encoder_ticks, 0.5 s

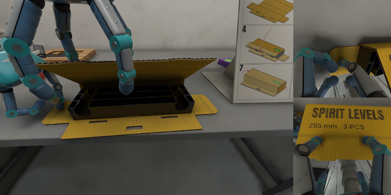R joints 97 31 -76 114 -83 84 72, 321 -19 120, -3 0 -100, -86 -51 2, 105, tips 0 -59 123, 59 0 123, 0 59 123, -59 0 123. L joints 70 45 -72 104 -91 68 13, 416 83 15, -9 -34 -94, 56 -79 23, 3, tips 0 -3 122, 19 0 91, 0 -20 91, -19 0 91. Torso joints 379. Base. Head -21 36. Camera 158 -31 185, 75 -29 -59, -36 -93 0
3150,2397,1178,3343,1108,3008,2863,105,0,-59,123,59,0,123,0,59,123,-59,0,123,2849,2560,1231,3232,1017,2820,2197,3,0,-3,122,19,0,91,0,-20,91,-19,0,91,379,0,0,2048,1808,2463

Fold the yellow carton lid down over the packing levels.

3154,2386,1170,3366,1091,3003,2896,101,0,-56,124,58,0,123,0,59,123,-59,0,123,2843,2555,1224,3223,1009,2817,2193,19,0,14,129,19,0,91,0,-20,91,-20,0,91,379,0,0,2048,1808,2463
